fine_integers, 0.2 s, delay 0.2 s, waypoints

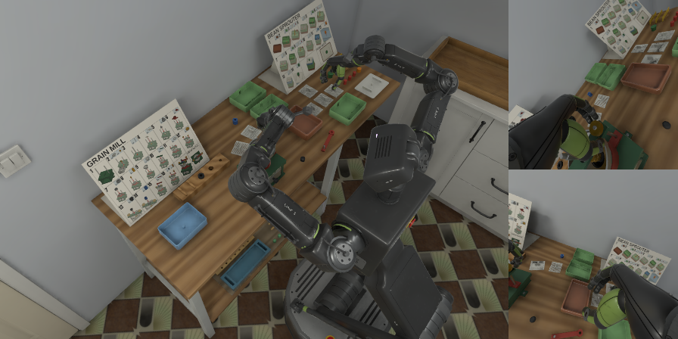R 438 -318 317, 4 26 -97, 98 -18 0, 33, tips 15 23 125, 24 71 125, 6 71 125, -10 41 66, -21 39 60. L 500 -63 204, -1 0 -100, -89 46 1, 34, tips 15 -22 124, 23 -72 125, 6 -72 125, -10 -40 66, -22 -39 59. Base. Camera -87 681 1287, 40 -43 -81, -75 -66 -1
43838,-31800,31717,-22676,-18938,-2963,3268,1481,2303,12455,2383,7056,12526,627,7086,12507,-984,4061,6585,-2102,3875,5969,49957,-6261,20448,16356,-26790,-106,3431,1530,-2229,12400,2323,-7166,12496,630,-7155,12502,-987,-4032,6618,-2162,-3916,5947,0,0,0

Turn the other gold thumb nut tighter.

43935,-31746,31697,-22592,-19037,-2945,3263,1530,2355,12452,2414,7094,12524,629,7014,12518,-989,4073,6522,-2074,3868,5971,50093,-6279,20444,22118,-22382,12,3485,1516,-2243,12400,2324,-7152,12493,632,-7116,12455,-988,-4034,6633,-2144,-3917,5950,3,71,5
